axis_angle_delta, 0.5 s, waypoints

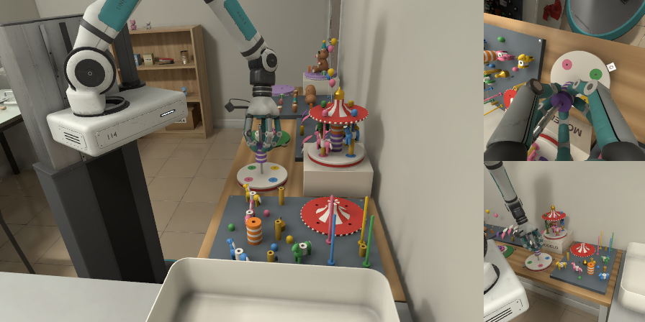R 365 302 94, 16 -35 -92, 23 92 -31, 28, tips 0 -23 147, 20 -7 146, 13 18 145, -14 16 145, -23 -8 148. Base. Camera 908 -453 533, -56 69 -46, 79 61 -7

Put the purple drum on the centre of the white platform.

position: 0.0 -0.1 -4.7; rotation: -0.90 -0.44 -0.01 3.7; gripper: 2.6; thumb: 0.0 0.0 -0.1; index: 0.1 0.0 0.0; middle: 0.0 0.0 -0.1; ring: 0.0 0.1 0.0; little: -0.1 0.0 0.0
base: 0.0 0.0 0.0
